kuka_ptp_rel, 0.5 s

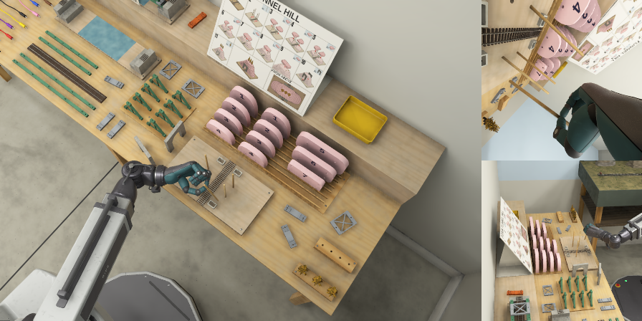R joints -26 74 21 -93 -78 17, 599 18 181, 4 -100 0, 100 4 0, 0, tips 18 39 104, 20 53 102, 6 33 78, -8 29 72, -16 29 63. Torso joints 693. Base. Camera 381 -296 1386, 27 23 -93, 66 -76 0

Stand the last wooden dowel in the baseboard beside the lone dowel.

PTP_REL {A1 -5.63, A2 -2.41, A3 42.3, A4 -2.19, A5 3.97, A6 2.80}
